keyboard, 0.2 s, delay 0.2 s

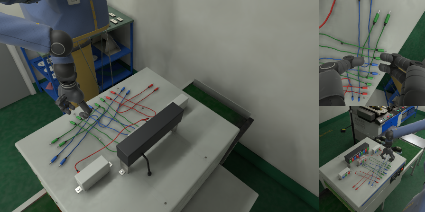R -309 784 629, -3 100 0, -93 -3 38, 36, tips 0 -30 159, 15 29 160, -15 29 160. Base. Camera 887, 7 74 67, 100 -9 0

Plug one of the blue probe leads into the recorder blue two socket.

> d3 f6 w12 q19
